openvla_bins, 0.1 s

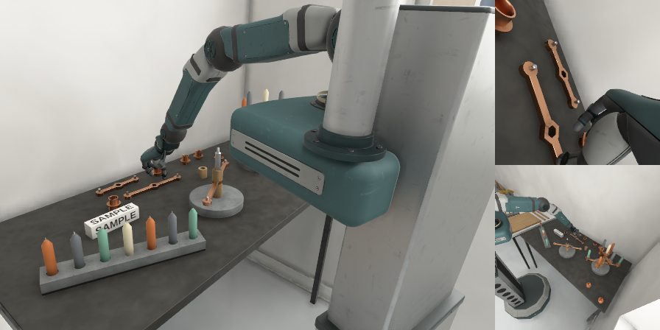R -319 35 1199, 8 73 68, -92 -21 33, 24, tips 15 19 124, 15 74 126, 6 43 75. Base. Camera 1342, 7 -91 -40

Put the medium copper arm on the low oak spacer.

128 129 128 131 126 126 64 128 128 128 128 128 128 128 128 128 128 128 128
